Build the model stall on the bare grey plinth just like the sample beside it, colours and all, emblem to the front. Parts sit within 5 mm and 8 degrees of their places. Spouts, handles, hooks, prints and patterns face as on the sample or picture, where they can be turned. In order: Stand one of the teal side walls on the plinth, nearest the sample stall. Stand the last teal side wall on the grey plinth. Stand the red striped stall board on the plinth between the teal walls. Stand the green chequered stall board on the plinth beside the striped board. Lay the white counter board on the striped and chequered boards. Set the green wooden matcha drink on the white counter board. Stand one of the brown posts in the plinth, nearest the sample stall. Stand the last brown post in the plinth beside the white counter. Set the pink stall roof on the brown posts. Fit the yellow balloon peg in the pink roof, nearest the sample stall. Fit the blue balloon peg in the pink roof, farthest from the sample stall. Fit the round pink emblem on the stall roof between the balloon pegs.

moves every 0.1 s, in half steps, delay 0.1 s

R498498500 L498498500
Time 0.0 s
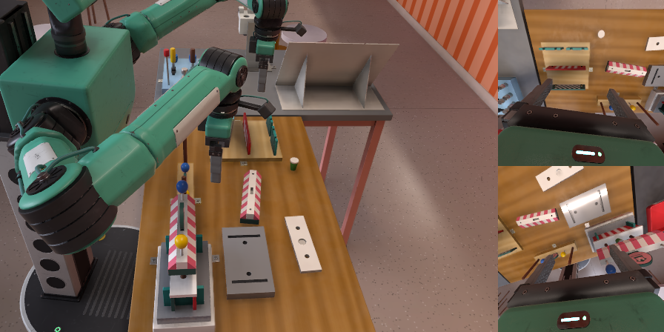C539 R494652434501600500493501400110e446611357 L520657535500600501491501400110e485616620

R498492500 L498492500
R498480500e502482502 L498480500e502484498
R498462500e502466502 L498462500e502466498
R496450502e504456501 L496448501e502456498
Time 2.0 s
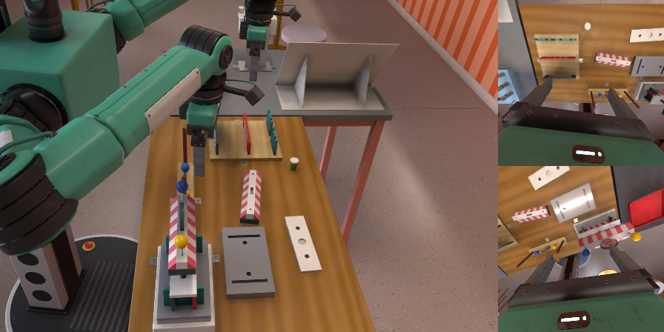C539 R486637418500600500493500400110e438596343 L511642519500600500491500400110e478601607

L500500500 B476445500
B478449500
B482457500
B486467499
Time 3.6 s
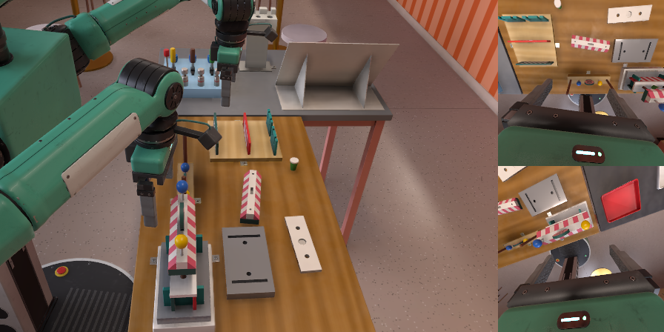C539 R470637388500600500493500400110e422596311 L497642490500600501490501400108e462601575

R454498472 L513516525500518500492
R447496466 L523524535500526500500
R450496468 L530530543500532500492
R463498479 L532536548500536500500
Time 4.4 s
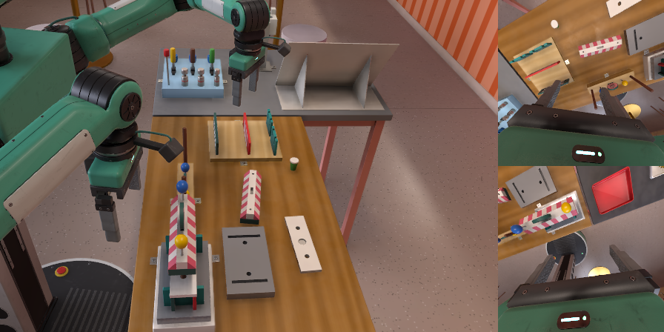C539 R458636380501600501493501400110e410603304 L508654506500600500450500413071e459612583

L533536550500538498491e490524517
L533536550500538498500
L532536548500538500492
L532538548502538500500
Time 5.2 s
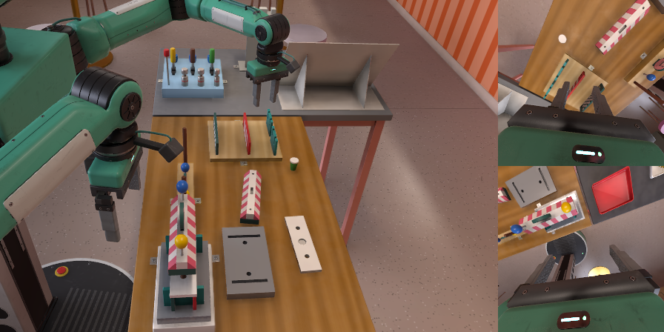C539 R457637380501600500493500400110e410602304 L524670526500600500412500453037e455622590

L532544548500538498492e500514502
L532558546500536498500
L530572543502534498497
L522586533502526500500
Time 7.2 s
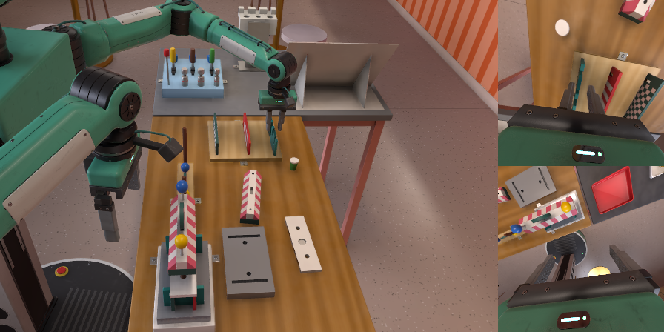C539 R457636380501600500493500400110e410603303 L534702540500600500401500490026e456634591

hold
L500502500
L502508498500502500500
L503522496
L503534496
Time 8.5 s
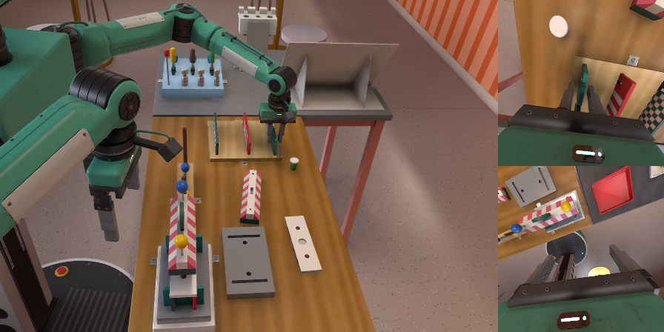C539 R457636380501600500493500400110e410603303 L535713540499600500400499490025e458639589

hold
hold
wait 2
L498492500
L498484500
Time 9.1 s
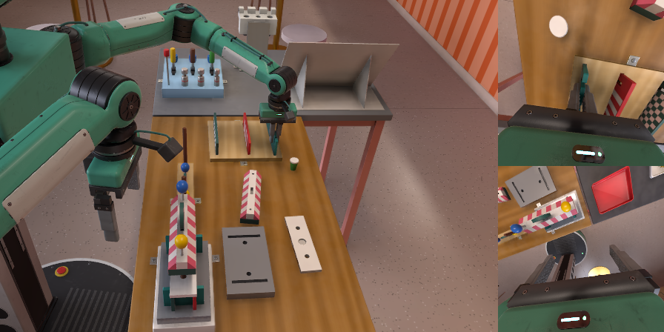C539 R457636380500600500493500400110e410603303 L535713540499600500400499490006e458639589

L497466494500502500500
L496450484500506500500e507476495
Re500494502 L492444455500516500500
L486452425500526500500
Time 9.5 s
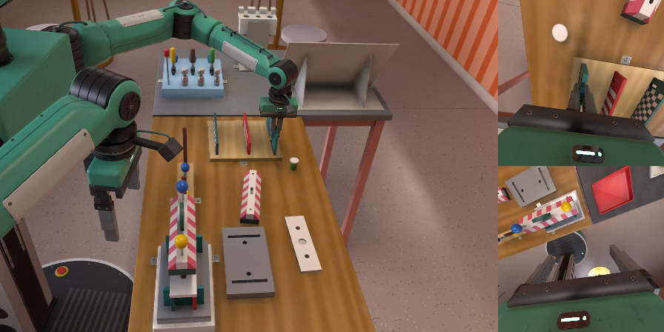C539 R457636380500600500493500400110e410603303 L535706537499600500400499494006e457636589

L483466401500532500500
L482482393500534500500
L484492389500538500500
L484496389498538500500e543496444
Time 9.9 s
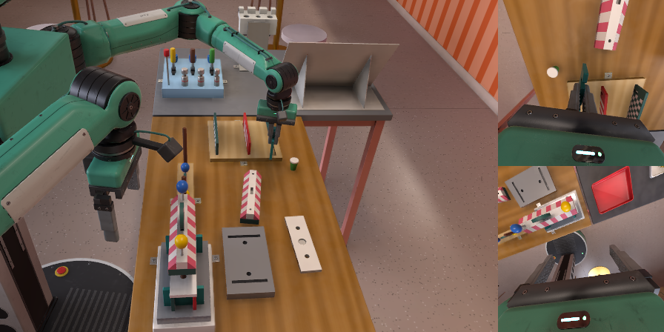C539 R457636380500600500493500400110e409602303 L531700517499600500402499517006e463633583

L482496389498538500500
L482494389500536500500
L482496389500536500500
L482496389498538500500
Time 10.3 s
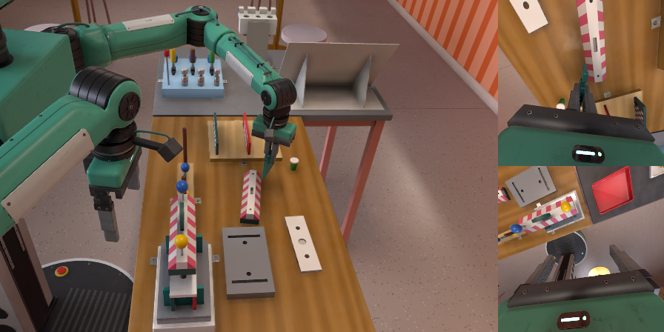C539 R457636380501600500493500400110e409602304 L528699493499600500410499544006e472633571

L482496391498538500500e537500427
L482496391498536500500e536494419
L482496391500536498500
L482498391500536498500
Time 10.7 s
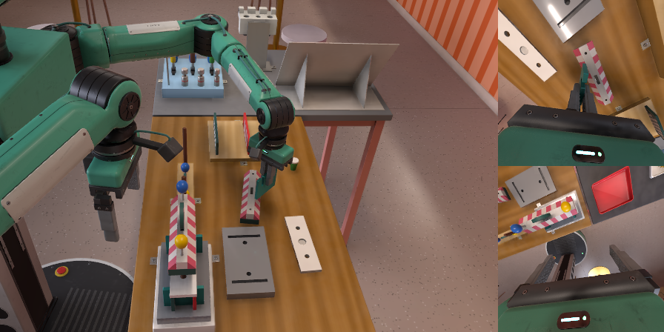C539 R457637380500600500493500400110e409602303 L524699470499600500425499566006e481633555

L484494391498536500500
L482496393498538500500
L482496391500538498500e518502401
L482496391500536498500e513500397
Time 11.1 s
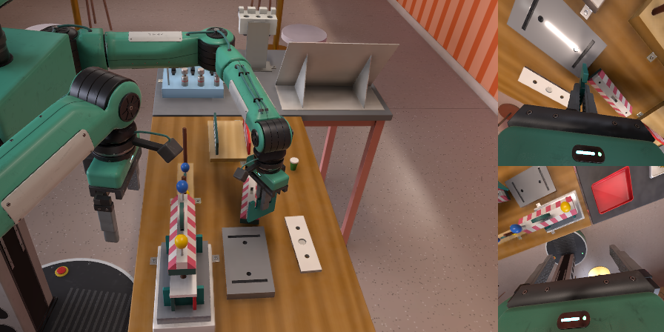C539 R457636380500600500493500400110e409602304 L521699447499600500446499584006e486634536

L482496391498536500500e507504398
L482498393498536500500e503508397
L483502395498536498500e497508396
L483508401500534498500e491508398
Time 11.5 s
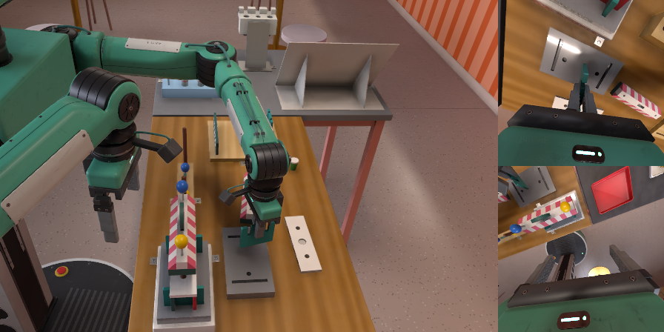C539 R457636380500600500493501400110e409602304 L517698423498600500470499596006e488634515

L486518421500528498500
L488526441498522498500
L494526470498512500500
L497522490
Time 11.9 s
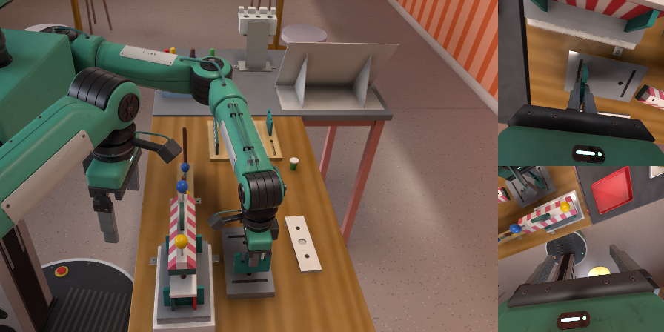C539 R457636379501600501493501400110e409602304 L515703407499600500489500599006e486637497

L498514502
L498508502
L498500502500500498500
hold
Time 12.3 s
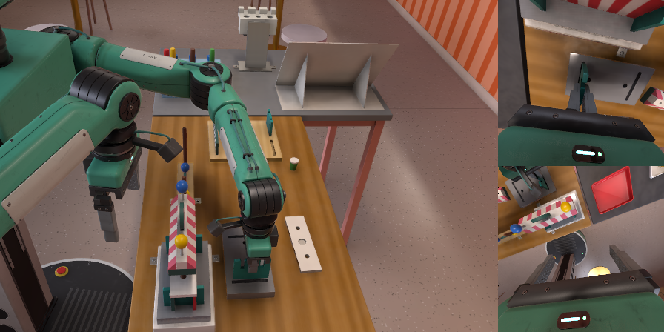C539 R457636380501600501493501400110e409602304 L515706407499600500490500599006e485640495

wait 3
L498498502
hold
L499498504
hold
hold
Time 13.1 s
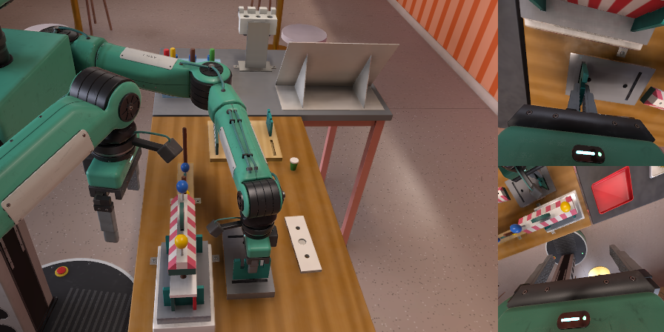C539 R457636380500600501493501400110e409602304 L515706407499600500490500599006e485639496

hold
L498500502
L496506501500502500500
L496510499
L496508499
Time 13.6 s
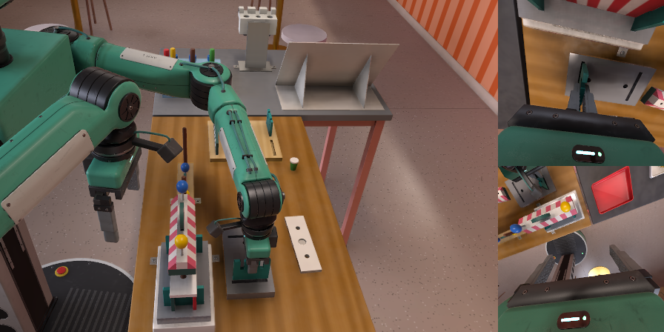C539 R457636380500600501493501400110e409602304 L514707407499600500490500600006e485640496

L498506502
L498506502
L498504502
L496504502
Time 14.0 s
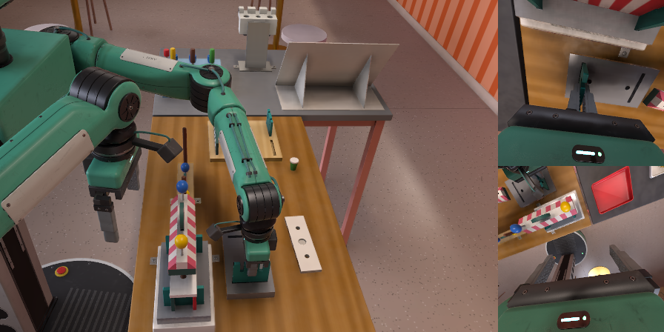C539 R457636380500600501493501400110e409602304 L515709407499600500491500600006e485641495

L498506502
L499508504
L498510502
L498510502
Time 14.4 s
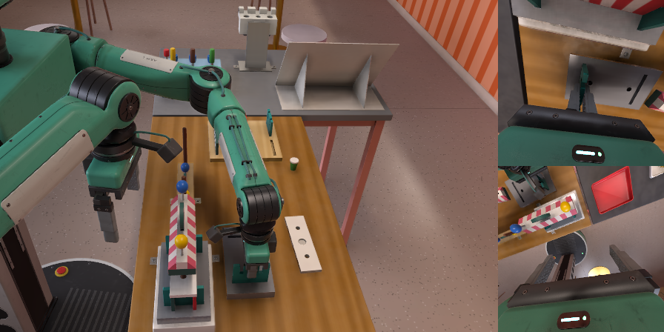C539 R457636380501600501493501400110e409602304 L514711407499600500490500600006e485642495

L498510502
L499510504
L499514504
L499518504
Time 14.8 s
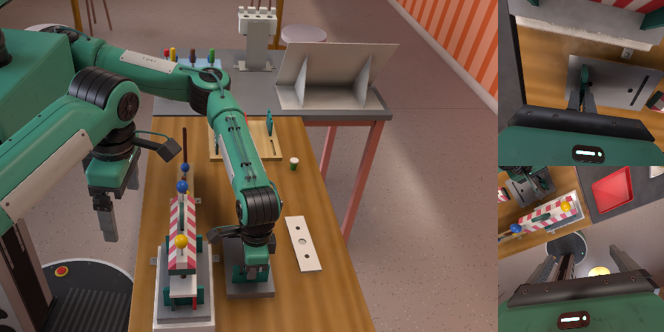C539 R457636380501600500493501400110e409602304 L514712407499600500491500600006e485643495

hold
hold
L499514504
L499508504
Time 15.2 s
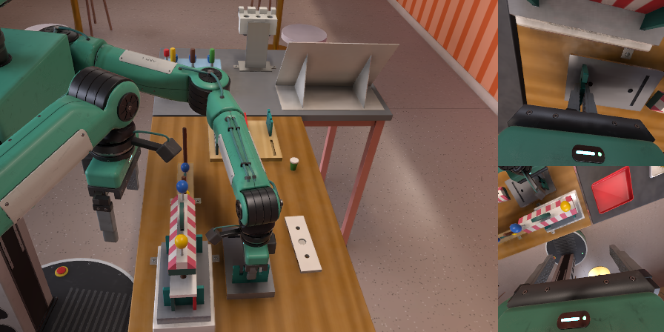C539 R457636380501600501493501400110e410602304 L514712407500600500491500600006e485643495

L499504504
L499502504500500500515
L499500504
hold
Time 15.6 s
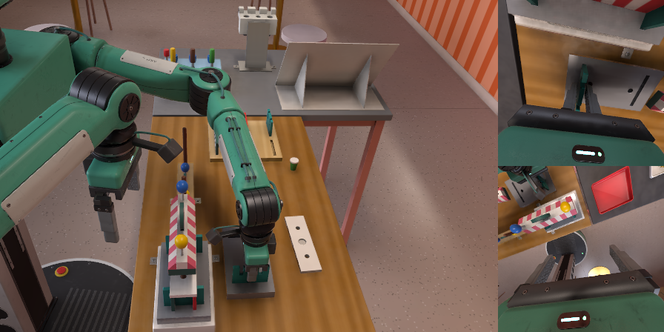C539 R457637380500600501493501400110e410602304 L515712407500600500491500600021e485643495

hold
hold
hold
hold
L498492502
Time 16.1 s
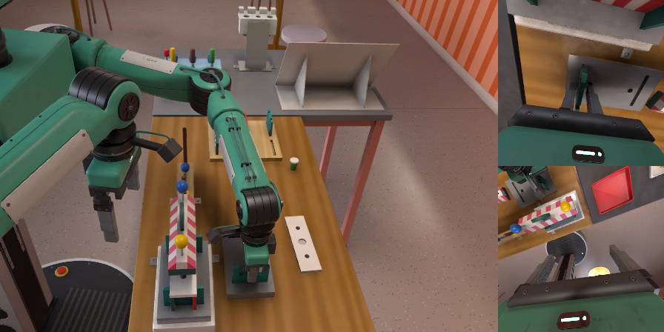C539 R457636380501600501493501400110e409602304 L514712407499600500491500600021e485643495

L498484502e499490496
L498468502e501480494
L499454504e502476500
L498442514500496500500e504474514
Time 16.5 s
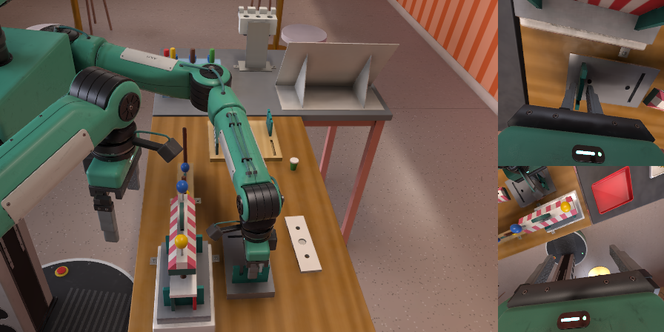C539 R457636380500600501493501400110e409602304 L515708407500600500491500600021e485641495

L502438532500492500500e508468527
L504450564500482500500e510470561
L508468592500474502500e511484585
L510482610500470502500e507490602
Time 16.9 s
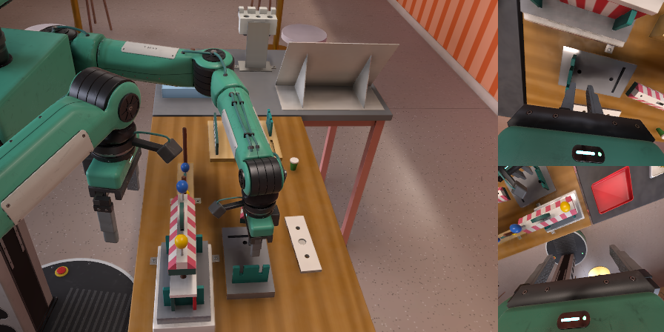C539 R457636380501600501493501400110e409602304 L515697416500600500481500598021e487634503

L511492614500468500500e503496602
L511496614500468500500e497496601
L511496614500468502500e491494600
L509498614500468502500
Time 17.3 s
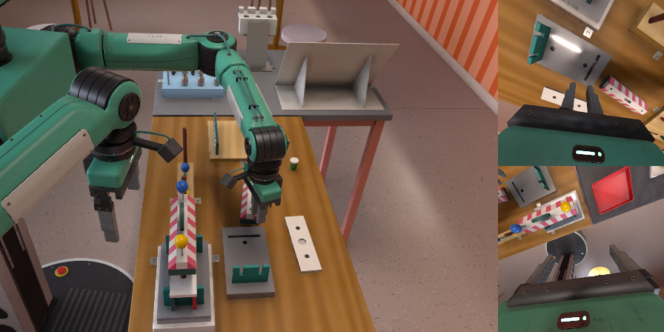C539 R457637380500600501493501400110e409602303 L518695440500600500460500591021e487632525

L511496614500468500500
L511498614500470500500
L511498614502470500500e475496584
L509498614502468502500e469494585
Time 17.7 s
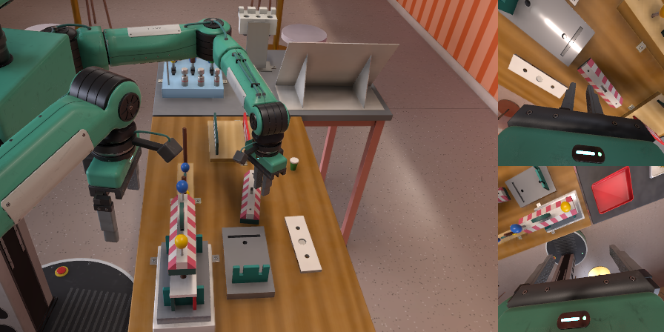C539 R457636380501600501493501400110e409602304 L521695463499600499440500580021e483632546

L509496614500468502500e464496583
L511498614500468500500e462502580
L511496614500468500503e461498572
L511498614500468500500
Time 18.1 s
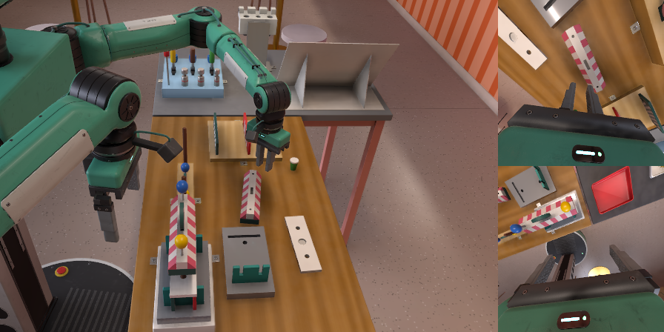C539 R457636380501600501493501400110e409602303 L524695487499600500423500563023e476631565

L511498614502468500500
L511496614502468500500
L511498614500468500500e455498556
L510498612500470500500
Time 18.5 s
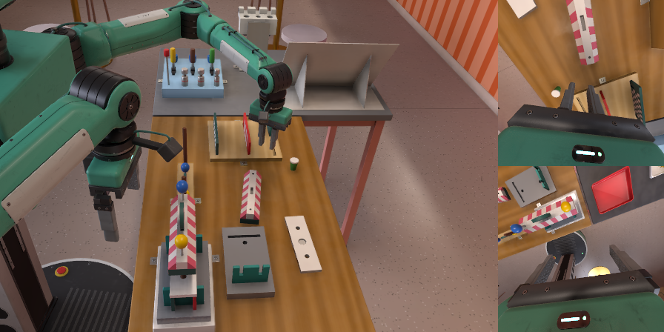C539 R457636380501600500493501400110e409603304 L526695511499600500410499543024e466631580

L510496612502470500500
L508498612502468500500
L510498612500468500500
L511498614500468500500e462496533
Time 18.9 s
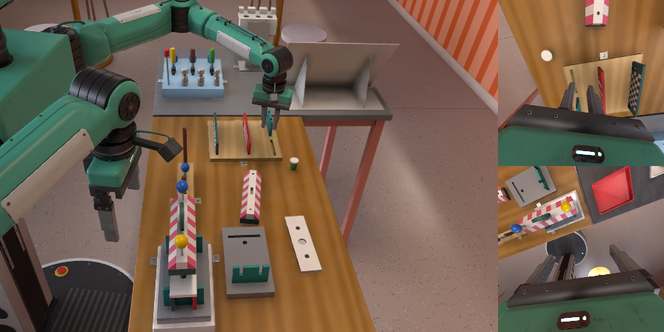C539 R457636380500600500493501400110e409602304 L529694534499600500402499521024e456632590

L508500612502468500500
L510506606502470500500
L509516598500472500500
L505528572500480500500
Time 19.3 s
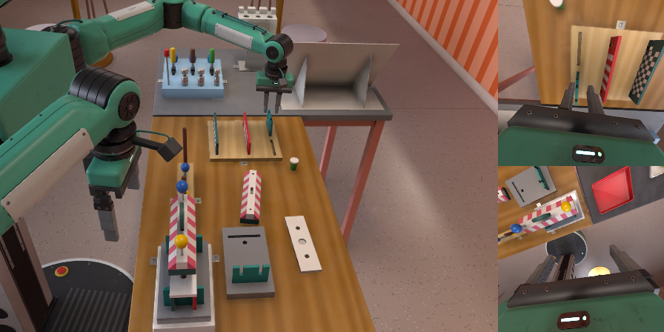C539 R457636380501600500493500400110e409602304 L532696557499600500400499499024e448632597

L501534542502488500500
L500526516
L498514502
L500504498
